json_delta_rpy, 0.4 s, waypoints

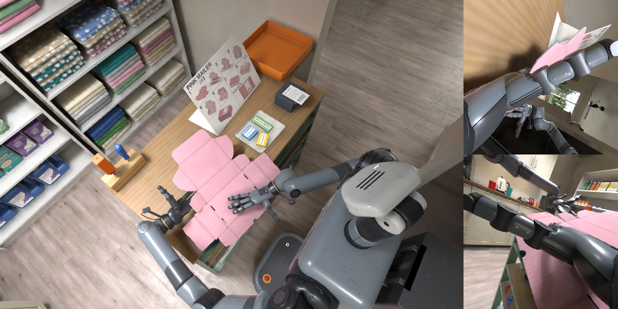R 357 -25 819, 6 51 -86, 64 64 43, 96, tips 124 2 32, 33 142 97, 6 156 98, -23 157 77. L 536 88 1007, -50 -74 45, -29 64 71, 96, tips 124 -1 32, 33 -143 96, 6 -152 102, -21 -141 101. Base. Camera 181 250 1970, 32 -35 -88, -80 -59 -6

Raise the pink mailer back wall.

{"right": {"position": {"x": -1.3, "y": -0.5, "z": -7.5}, "rotation": {"roll": -1.3, "pitch": 3.6, "yaw": 0.1}, "thumb": {"thumb_x": -0.1, "thumb_y": -0.9, "thumb_z": -0.6}, "index": {"index_x": 0.4, "index_y": 0.1, "index_z": -0.1}, "middle": {"middle_x": 0.0, "middle_y": -7.2, "middle_z": 8.8}, "ring": {"ring_x": 1.1, "ring_y": -7.7, "ring_z": 13.6}}, "left": {"position": {"x": -12.8, "y": 34.7, "z": -36.1}, "rotation": {"roll": 0.3, "pitch": -23.0, "yaw": -1.3}, "thumb": {"thumb_x": 0.2, "thumb_y": 0.5, "thumb_z": -0.1}, "index": {"index_x": 0.0, "index_y": 2.6, "index_z": 4.2}, "middle": {"middle_x": 0.0, "middle_y": -0.1, "middle_z": -0.1}, "ring": {"ring_x": -0.7, "ring_y": -3.0, "ring_z": -3.4}}}
